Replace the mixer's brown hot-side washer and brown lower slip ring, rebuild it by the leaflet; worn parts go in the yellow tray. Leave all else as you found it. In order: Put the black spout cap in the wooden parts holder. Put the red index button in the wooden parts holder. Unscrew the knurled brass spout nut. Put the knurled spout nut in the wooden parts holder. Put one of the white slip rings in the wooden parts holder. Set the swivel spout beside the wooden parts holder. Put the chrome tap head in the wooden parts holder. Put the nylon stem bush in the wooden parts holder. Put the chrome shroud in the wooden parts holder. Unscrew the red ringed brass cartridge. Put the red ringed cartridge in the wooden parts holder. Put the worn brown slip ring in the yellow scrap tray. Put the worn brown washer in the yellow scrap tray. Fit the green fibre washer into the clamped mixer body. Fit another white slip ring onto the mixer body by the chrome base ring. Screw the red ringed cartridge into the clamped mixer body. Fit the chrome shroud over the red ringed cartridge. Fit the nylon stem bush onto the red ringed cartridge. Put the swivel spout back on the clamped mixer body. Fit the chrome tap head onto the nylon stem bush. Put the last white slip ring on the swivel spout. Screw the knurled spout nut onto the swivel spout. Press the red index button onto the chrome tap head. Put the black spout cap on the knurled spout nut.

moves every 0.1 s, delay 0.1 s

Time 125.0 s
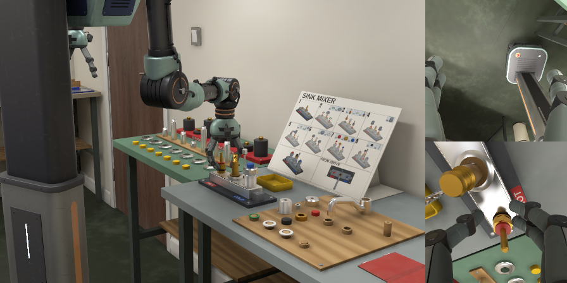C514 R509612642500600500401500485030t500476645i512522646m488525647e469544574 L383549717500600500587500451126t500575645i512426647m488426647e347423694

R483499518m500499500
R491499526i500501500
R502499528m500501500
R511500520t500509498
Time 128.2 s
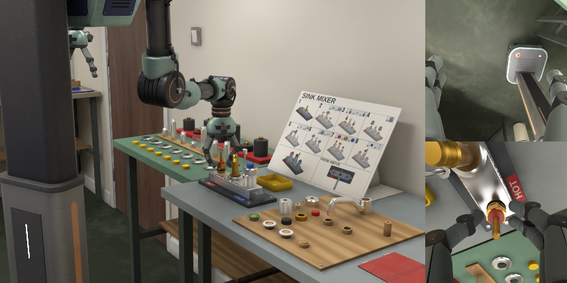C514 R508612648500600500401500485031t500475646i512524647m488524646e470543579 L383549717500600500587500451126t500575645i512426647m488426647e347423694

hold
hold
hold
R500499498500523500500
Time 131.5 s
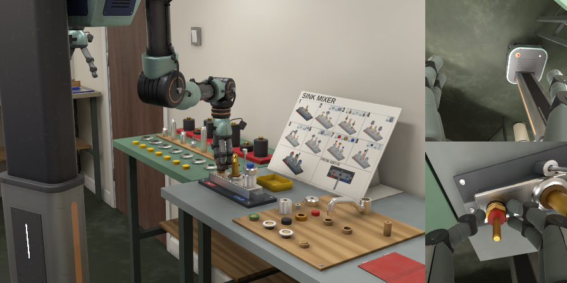C514 R508613648500600500538500408023t500480646i512520647m488520646e470543579 L383549717500600500587500451126t500575645i512426647m488426647e347423694

R501499498500497500500t500501499i500495500m500496500
R500500498500494500500t500500499i500498500m500496500
R500500498500476500500i500500499m500495500
R500499499500458500500t500507498i500495498m500497499
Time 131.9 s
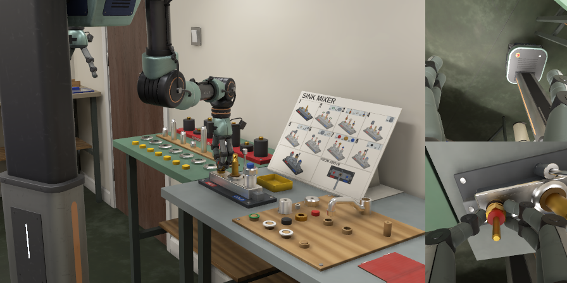C514 R508613648500600500547500412020t500480646i512517647m488517647e470543579 L383549717500600500587500451126t500575645i512426647m488426647e347423694

R500499499500449500500t500518493i500487495m500490496
R500499499501447500500t500520492i500486495m500489495
R500499498500446500500t500522490i500485495m500486494
R500498498500446500500t500522489i500484494m500484493
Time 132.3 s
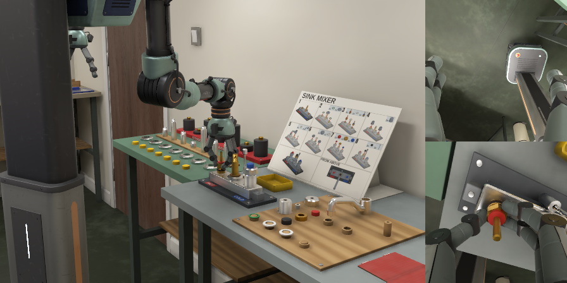C514 R508613648500600500594500466016t500482645i512515646m488516646e470543579 L383549717500600500587500451126t500575645i512426647m488426647e347423694

R500498498500445500500t500523489
R500498498500446501500i500483493m500483493
R500498498500446500500t500523489
R501498498500447500500t500524488m500482492
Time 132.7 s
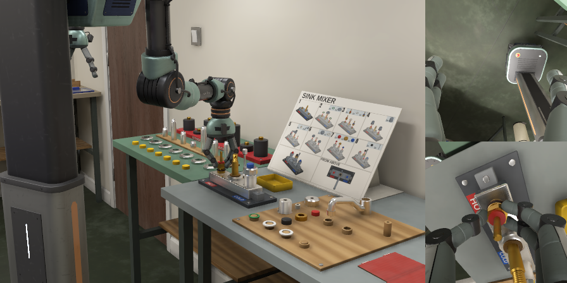C514 R508613648500600500590500543015t500483645i512515646m488516646e470543579 L383549717500600500587500451126t500575645i512426647m488426647e347423694

R501498498500445500500i500482492
R501498498500446500500t500525488m500481492
R501498498500447500500t500526487i500480492m500480491
R501498498499446500500t500527486i500480491m500479490
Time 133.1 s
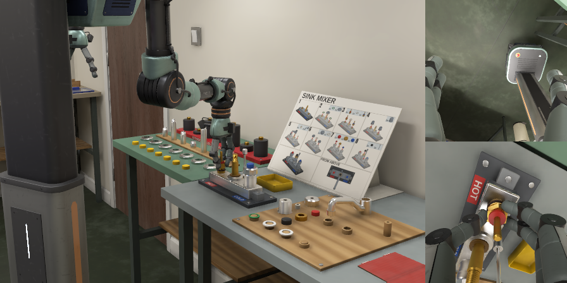C514 R508613648500600501533499594015t500483645i512515646m488516646e470543578 L383549717500600500587500451126t500575645i512426647m488426647e347423694

R501498498499446500500t500528485i500478490m500478490
R501498498500446500500t500529484m500477489
R500498498500446500500
R500497498500445500500
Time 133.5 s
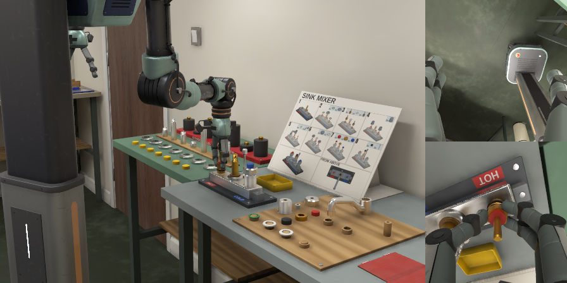C514 R508613648500600500456500590015t500484645i512515646m488516646e470543578 L383549717500600500587500451126t500575645i512426647m488426647e347423694

R500497498499446500500
R500497498499447500500
R500498499500447500500
R500499499500446500500
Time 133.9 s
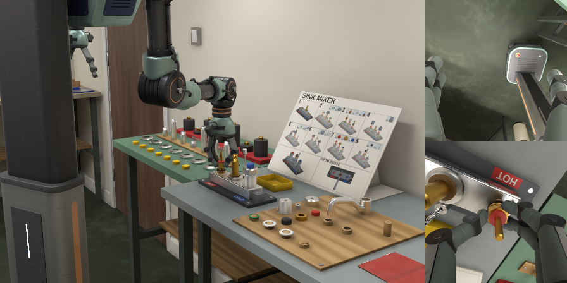C514 R508612648500600500406500533014t500484645i512515646m488516646e470543579 L383549717500600500587500451126t500575645i512426647m488426647e347423694

R500499499500445500500
R500499500500446500500
R500500500500445500500
R500499500500449500500
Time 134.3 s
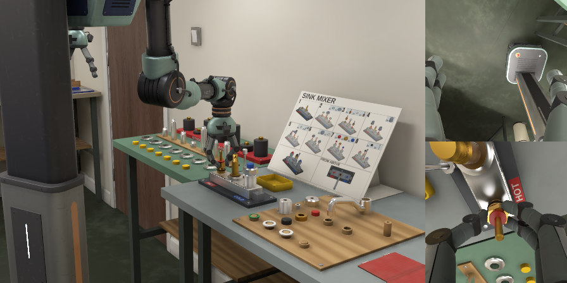C514 R508612648500600500410500456014t500484645i512515646m488516646e470543579 L383549717500600500587500451126t500575645i512426647m488426647e347423694

R500499499500468500500
R500499499500488500500
hold
hold
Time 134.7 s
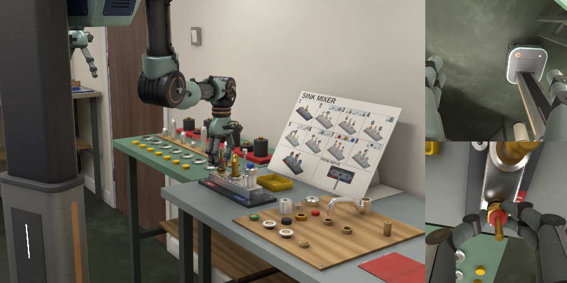C514 R508612648500600500434500425014t500484645i512515646m488516646e470543579 L383549717500600500587500451126t500575645i512426647m488426647e347423694

R500494498
R500488497500503500500
R497484490500508500500t500528485i500477489m500476488
R494483481500514500500
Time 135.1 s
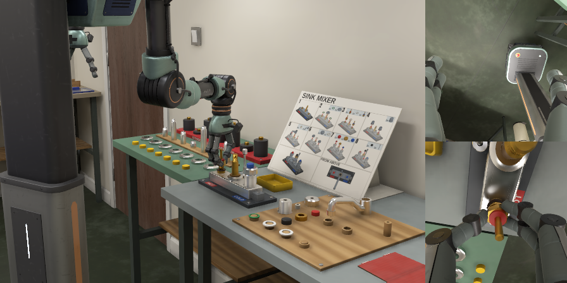C514 R508609648500600500431500427014t500484645i512515646m488516646e469543577 L383549717500600500587500451126t500575645i512426647m488426647e347423694

R492486473501517500500
R492491469501519500500
R492495467500519500500
R493497468500519501500
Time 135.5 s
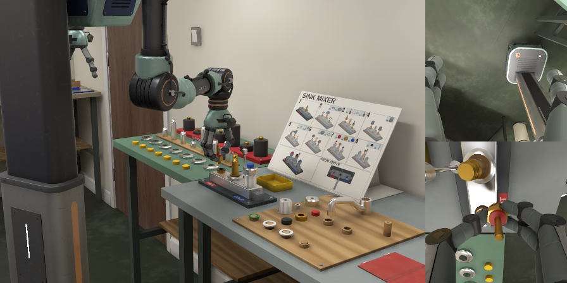C514 R505604637500600501415501447014t500484645i512515646m488516646e465544566 L383549717500600500587500451126t500575645i512426647m488426647e347423694

R496499468500519501500
R500500468500519500500
R506501468499518500500
R510502468499518500500
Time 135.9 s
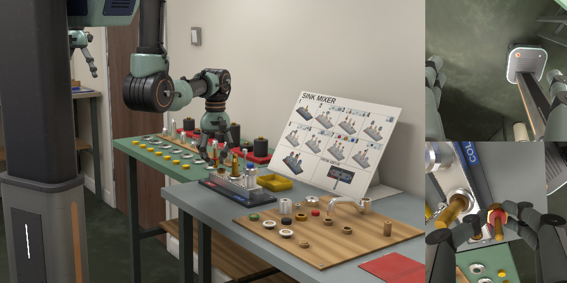C514 R504604624500600500404500473014t500484645i512515646m488516646e467542552 L383549717500600500587500451126t500575645i512426647m488426647e347423694

R513503470500518500500
R515503471500519500500
R518503472500519500500
R519504473500518500500
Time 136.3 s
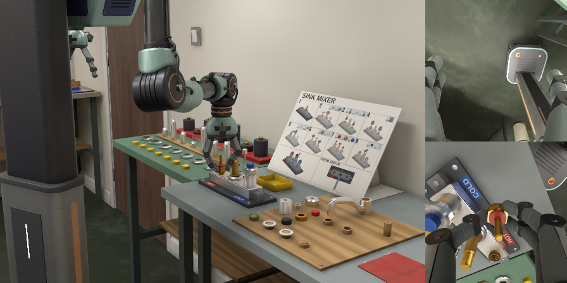C514 R510605611500600500400500499014t500484645i512515646m488516646e477538538 L383549717500600500587500451126t500575645i512426647m488426647e347423694

R520505474500519500500
R520505475500519500500
R522505475500519500500
R522505476501518500500
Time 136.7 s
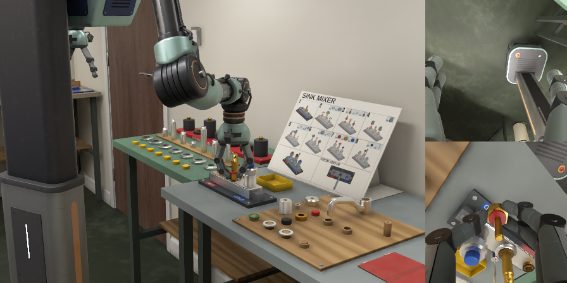C514 R519608601500600500404500527014t500484645i512515646m488516646e490530528 L383549717500600500587500451126t500575645i512426647m488426647e348423694

R522506477501518500500
R522506477500519500500
R521507478500519500500
R521508477500519500500
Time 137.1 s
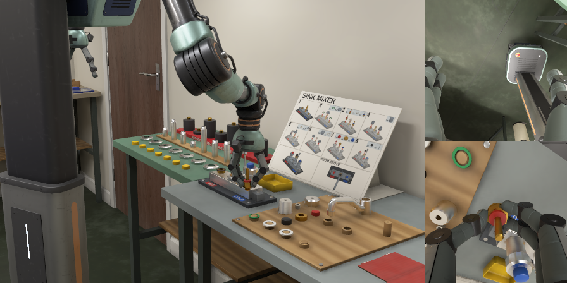C514 R528611591500600500415500552014t500484645i512515646m488516646e501522522 L383549717500600500587500451126t500575645i512426647m488426647e348423694

R521511478500518499500
R521513479500518499500
R518516481500518500500
R514519484500518500500
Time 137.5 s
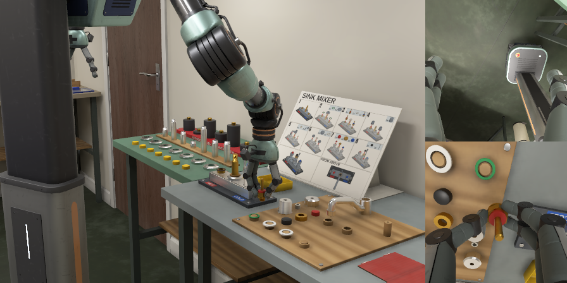C514 R537616582500600500432500573014t500484645i512515646m488516646e505518521 L383549717500600500587500451126t500575645i512426647m488426647e348423694

R508517490500513500500
R503514495500507500500t500527486
R500507499500503499500
R499501500
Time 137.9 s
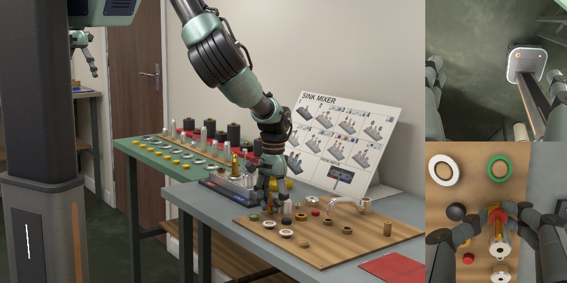C514 R541623579500600500445500583014t500484645i512515646m488516646e504521524 L383549717500600500587500451126t500575645i512426647m488426647e348423694

hold
R499499499500500500500
hold
hold
R499499500
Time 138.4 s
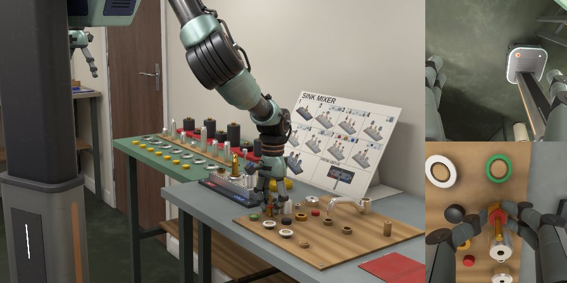C514 R541624579500600500445500584014t500484645i512515646m488516646e504521524 L383549717500600500587500451126t500575645i512426647m488426647e348423694

hold
hold
R499499500
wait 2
Rt500514494i500488495m500487495
Rt500499500i500499500m500499500
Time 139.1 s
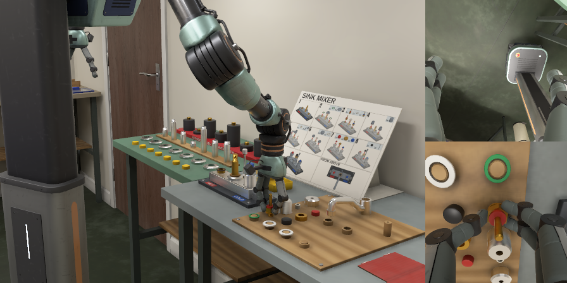C514 R540624579500600500445500584015t500483645i512515646m488516646e503522524 L383549717500600500587500451126t500575645i512426647m488426647e348423694

Rt500499500i500501500m500501500
Rt500498500i500503500m500503500
Rt500498500i500504500m500504500
Rt500495500i500507500m500506500
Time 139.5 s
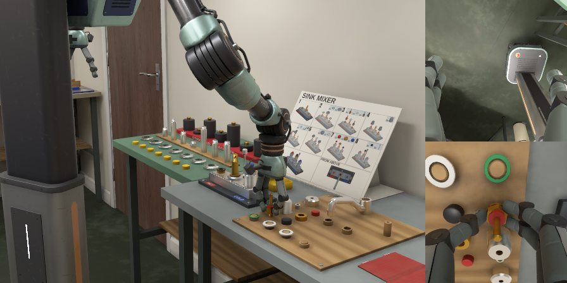C514 R540623579500600500445500584021t500480645i512517646m488519646e503522524 L383549717500600500587500451126t500575645i512426647m488426647e348423694

hold
hold
hold
hold
R499496499
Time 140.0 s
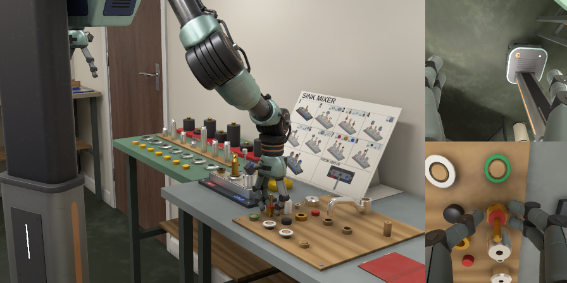C514 R540623579500600500445500584031t500475645i512523646m488524646e503522524 L383549717500600500587500451126t500575645i512426647m488426647e348423694

R499491499
R500490499
R500494499
hold
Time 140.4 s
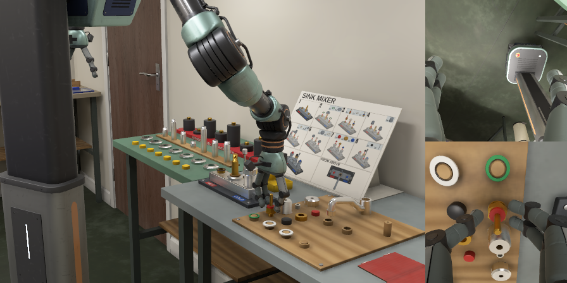C514 R541620579500600500445500584031t500475645i512523646m488524646e505519522 L383549717500600500587500451126t500575645i512426647m488426647e348423694

R499499500
hold
Rt500497501i500503501m500503501
Rt500485504i500515504m500515504
Rt500471504i500533504m500532504
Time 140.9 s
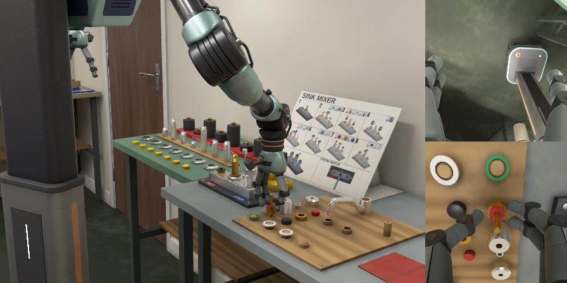C514 R540620579500600500445500584034t500474646i512525647m488526647e505519522 L383549717500600500587500451126t500575645i512426647m488426647e348423694

Rt500459500i500538501m500541500
Rt500465496i500536496m500535496
Rt500477496
hold
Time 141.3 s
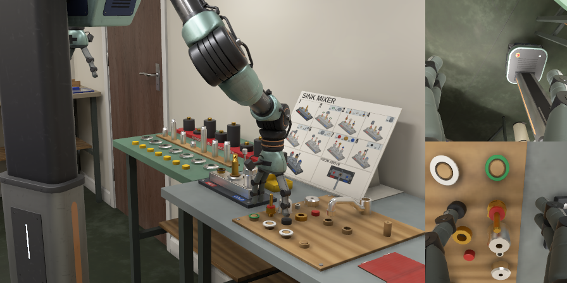C514 R540620579500600500445500584119t500431647i512567649m488568648e505519522 L383549717500600500587500451126t500575645i512426647m488426647e348423694

Rt500496499
hold
R499495499t500508500i500492500m500492500
R499487499t500512500i500488500m500488500
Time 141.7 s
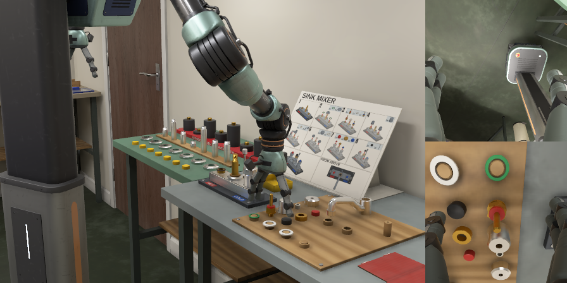C514 R540620579500600500445500584126t500425646i512574647m488573647e505519522 L383549717500600500587500451126t500575645i512426647m488426647e348423694

R499478501500498500500i500488500m500489500
R498471505500495500500t500509499i500489499m500490499
R493469515500491500500t500506500i500489500m500489500
R487470528500486500500t500506500i500488500m500489500
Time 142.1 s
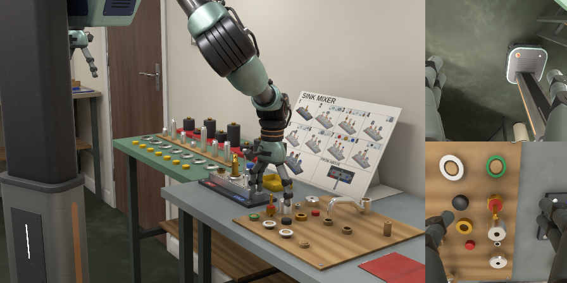C514 R540611581500600500441500581101t500439646i512557647m488558647e511512519 L383549717500600500587500451126t500575645i512426647m488426647e348423694

R483474539500484500500t500506500i500488499m500488500
R481479545500483500500t500507499i500488495m500489496
R480484548500483500500t500508499i500488489m500489491
R479487548500482501500t500508500i500487486m500487485
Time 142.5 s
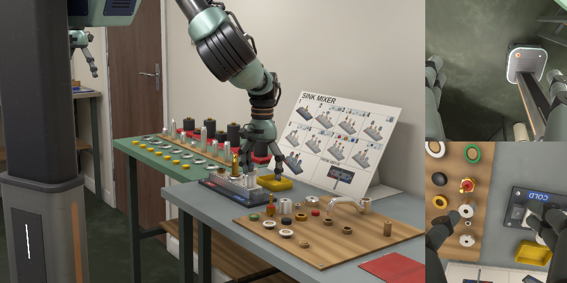C514 R533601598500600500424500565078t500447646i512542644m488543645e504524528 L383549717500600500587500451126t500575645i512426647m488426647e348423694

R479489549500482500500t500509497i500490489m500489488
R480492549500483500500t500510493i500496494m500496493
R480496547500484500500t500510489i500498498m500497497
R482500543500485500500t500512487m500499499
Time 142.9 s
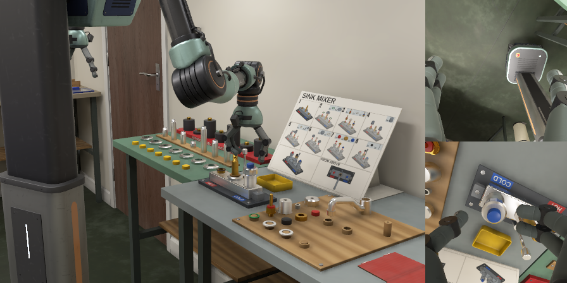C514 R524597619500600500410500543054t500459641i512530631m488531631e489539549 L383549717500600500587500451126t500575645i512426647m488426647e348423694

R485506534500487500500t500511496i500495499m500497499
R490514522500489500500t500497502i500499500m500499500
R496523509500494500500t500498499
R499530502t500500495i500502500
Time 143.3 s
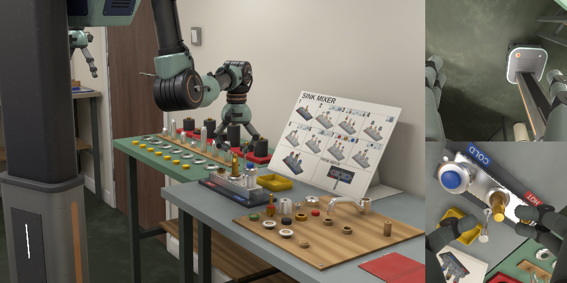C514 R518601632500600499404500526045t500467635i512528630m488529630e480543562 L383549717500600500587500451126t500575645i512426647m488426647e347423694

R500529499501499499500t500504496i500499500m500499500
R500523499t500508498i500494498m500493498
R500513499t500501499i500501500m500501500
R500505499
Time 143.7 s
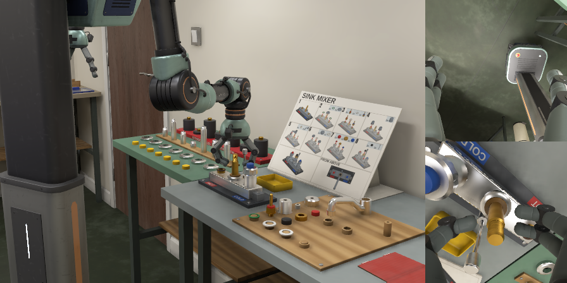C514 R518612632500600500403500525037t500472630i512526630m488526630e479543564 L383549717500600500587500451126t500575645i512426647m488426647e347423694

Rm500504501
hold
hold
hold
hold
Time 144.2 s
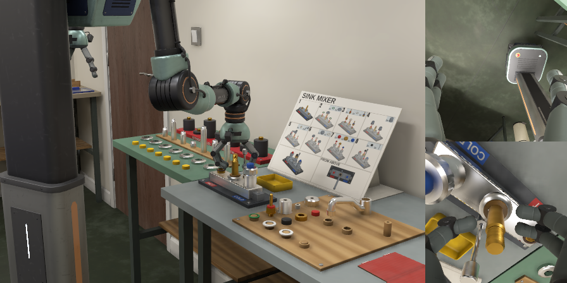C514 R518613632500600500403500525043t500469629i512529630m488529630e479543564 L383549717500600500587500451126t500575645i512426647m488426647e347423694

R501499499
hold
hold
hold
R500505498
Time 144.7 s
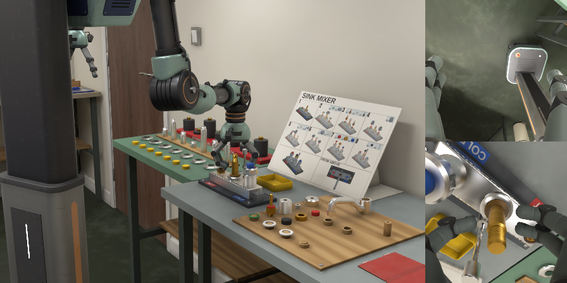C514 R519613632500600500403500525043t500469629i512529630m488529630e479543564 L383549717500600500587500451126t500575645i512426647m488426647e347423694

R500511498
R500512499
R500509500
R500505499
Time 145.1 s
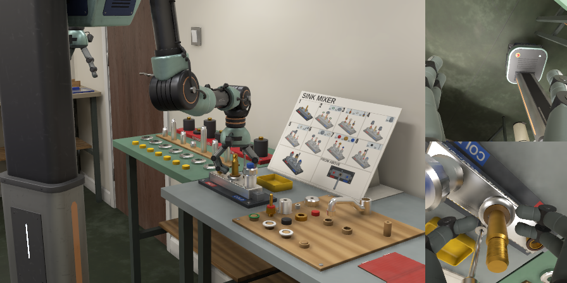C514 R519617632500600500403500525043t500469629i512529630m488529630e479543565 L383549717500600500587500451126t500575645i512426647m488426647e347423694

hold
hold
R500499499
Rt500507500i500496500m500496500
Ri500495500m500495500
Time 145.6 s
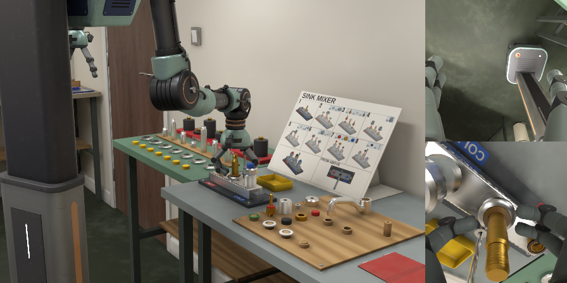C514 R519618632500600500403500525041t500471629i512529630m488529630e479543565 L383549717500600500587500451126t500575645i512426647m488426647e347423694

Rt500506500m500495500
Ri500495500m500495500
Ri500495500m500495500
Rt500501500i500495500m500495500
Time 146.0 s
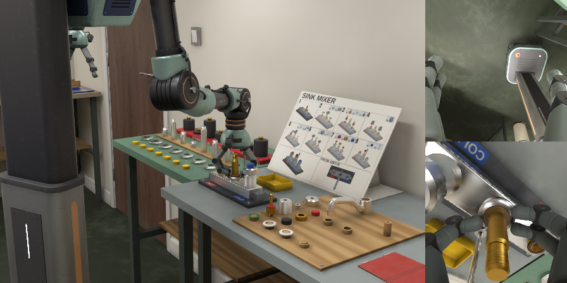C514 R519618632500600500403500525029t500476630i512523630m488523630e479543565 L383549717500600500587500451126t500575645i512426647m488426647e347423694

Rt500502500i500495500m500495500
Rt500503500i500495500m500495500
Rt500504500i500500501m500500501
Rt500501499i500499499m500499499
Rt500504497i500496498m500496498
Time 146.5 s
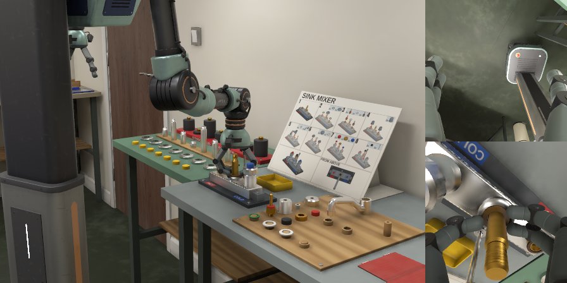C514 R519618632500600500403500525025t500478630i512520631m488520631e479543565 L383549717500600500587500451126t500575645i512426647m488426647e347423694

Rt500506496i500493496m500493496
R500499499
R500495499t500508497i500492497m500492497
R500489499t500508496
R500483499
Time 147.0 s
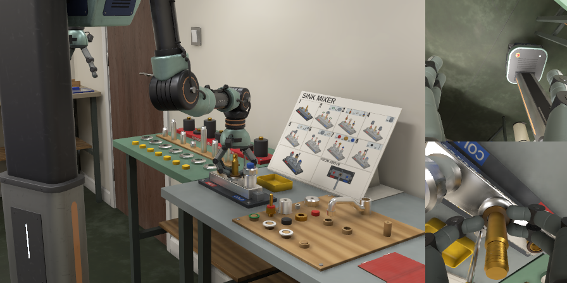C514 R518617632500600500403500525025t500478630i512519631m488519631e479543564 L383549717500600500587500451126t500575645i512426647m488426647e347423694

R500478499
R500476499
R500475499500500501500
R500475499
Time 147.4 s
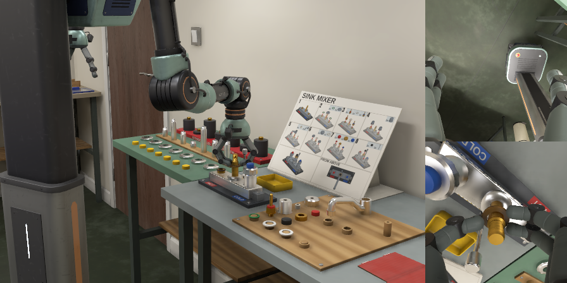C514 R518608632501600500403500525024t500478630i512519631m488519631e480543563 L383549717500600500587500451126t500575645i512426647m488426647e347423694

R500475499
R500476499500501500500
R502477499500502500500
R509481503500505500500
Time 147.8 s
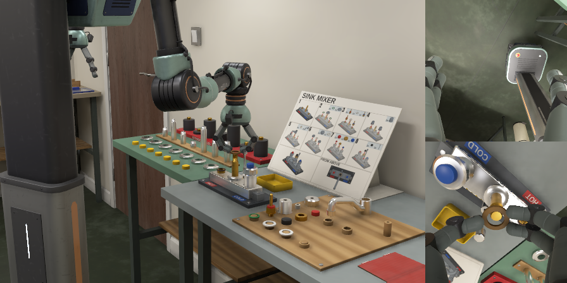C514 R519598632500600500403500526024t500478630i512519631m488519631e482543562 L383549717500600500587500451126t500575645i512426647m488426647e347423694

R517487507500510500500
R527495510500514500500
R534501513500517500500
R535508513500517500500
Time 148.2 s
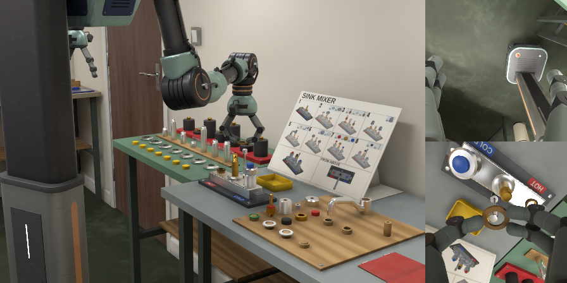C514 R527593636500600500409500541024t500478630i512519631m488519631e491541567 L383549717500600500587500451126t500575645i512426647m488426647e347423694

R533514513500518500500
R529520511500518500500
R527525510500518500500
R525528509501518499500
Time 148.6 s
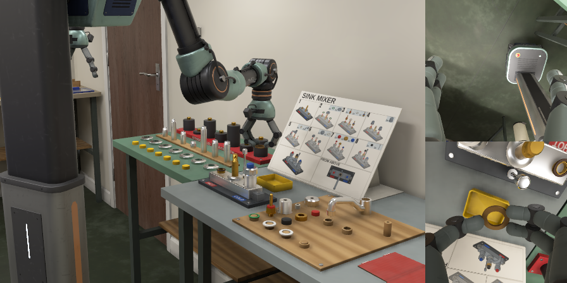C514 R541601642499600499423500564024t500478630i512519631m488519631e499538576 L383549717500600500587500451126t500575645i512426647m488426647e347423694

R523529509501517499500
R519530507500517499500
R515529505500516500500
R509525503501513500500
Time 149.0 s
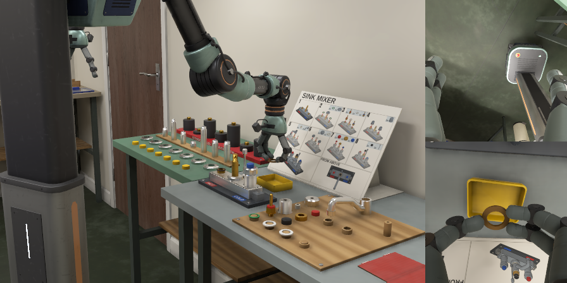C514 R550614646500600499442500581024t500478630i512519631m488519631e504535586 L383549717500600500587500451126t500575645i512426647m488426647e347423694

R504517501501509499500
R500509500
R499502499
R499499498500500500500
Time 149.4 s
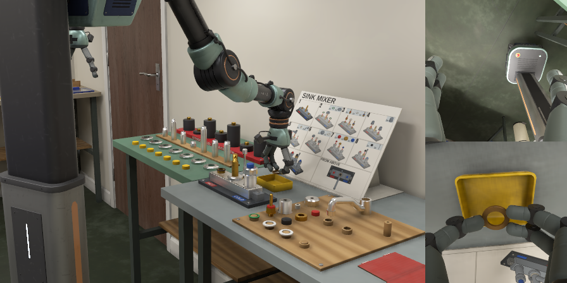C514 R552621647500600500451500587024t500478630i512519631m488519631e505534589 L383549717500600500587500451126t500575645i512426647m488426647e347423694

hold
R500500499
R500506499
R500513499
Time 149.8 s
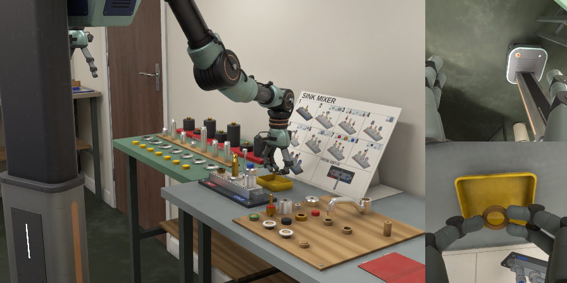C514 R552622647500600500451500587024t500478630i512519631m488519631e505533589 L383549717500600500587500451126t500575645i512426647m488426647e347423694

R500514499
R500512500
R499506499
R499501499
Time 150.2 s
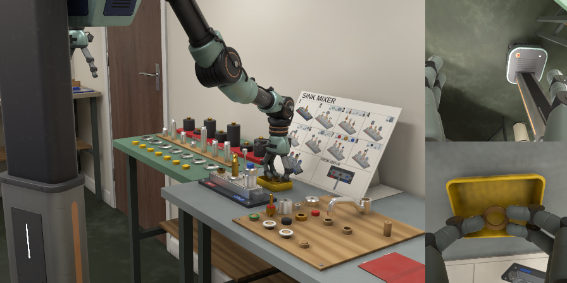C514 R552627647500600500451500587024t500478630i512519631m488519631e506532593 L383549717500600500587500451126t500575645i512426647m488426647e347423694

hold
hold
hold
R500500499t500506497i500495498m500494497
Rt500502499i500498499m500498499
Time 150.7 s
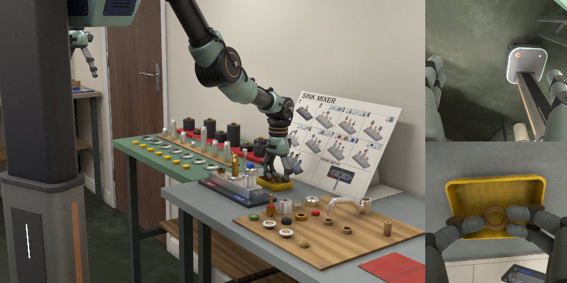C514 R552627647500600500451500587024t500478630i512519631m488519631e506532593 L383549717500600500587500451126t500575645i512426647m488426647e347423694

Rt500499500i500501500m500501500
Rt500498500i500502500m500502500
R499498499t500496500i500504500m500504500
R500496499t500495500i500505500m500505500
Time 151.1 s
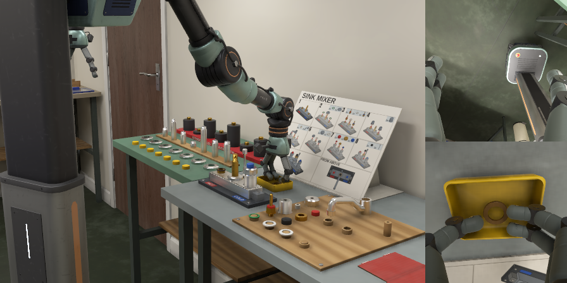C514 R552627647500600500451500587028t500476630i512521631m488521631e506532593 L383549717500600500587500451126t500575645i512426647m488426647e347423694

R500490499t500494500i500507500m500507500
R499483499t500496500
R497472499500503500500t500498500
R494464501500506500500
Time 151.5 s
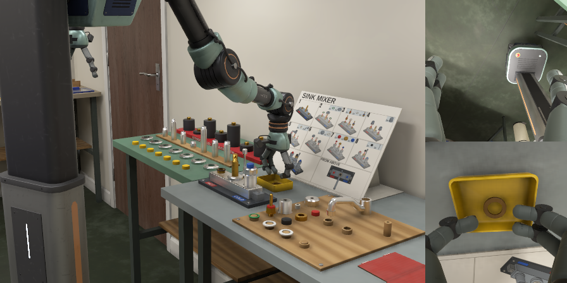C514 R552620647500600500452500588040t500470630i512527631m488527631e504534588 L383549717500600500587500451126t500575645i512426647m488426647e347423694

R484459506500510500500
R472461511500513500500
R463465515500514500500
R456471515500514501500
